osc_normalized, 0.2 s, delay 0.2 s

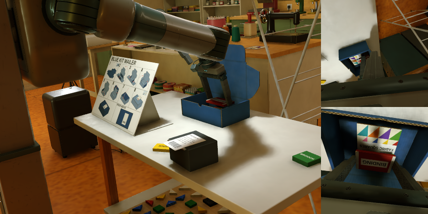R 739 49 70, 28 1 -96, -3 100 0, 109. L 771 286 208, 26 -52 -81, 96 5 27, 0. Base. Camera -246 -1100 516, 49 82 -29, 84 -54 -10

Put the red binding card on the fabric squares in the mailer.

[-0.001, 0.001, -0.048, 0.000, 0.000, 0.000, -0.66, 0.000, 0.000, 0.000, 0.000, 0.000, 0.000, 0.96, 0.000, 0.000, 0.000]
